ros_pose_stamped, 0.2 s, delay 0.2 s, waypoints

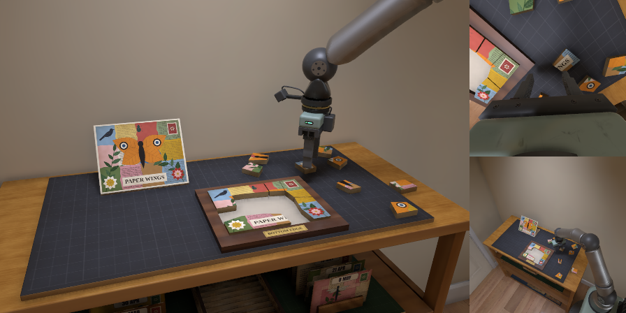R 497 -241 66, 0 0 -100, -65 -76 0, 58. Base. Camera 942 545 449, -28 -87 -40, -95 30 1
pose: {position: {x: 0.4970, y: -0.2408, z: 0.0659}, orientation: {x: -0.938, y: 0.347, z: -0.001, w: 0.001}}
gripper: {position: 0.0583}
base: {forward: 0.0000, left: 0.0000, turn_left: 0.000}

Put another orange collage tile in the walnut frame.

pose: {position: {x: 0.4093, y: -0.2808, z: 0.0639}, orientation: {x: -0.836, y: 0.549, z: 0.003, w: 0.000}}
base: {forward: -0.0001, left: 0.0004, turn_left: 0.000}
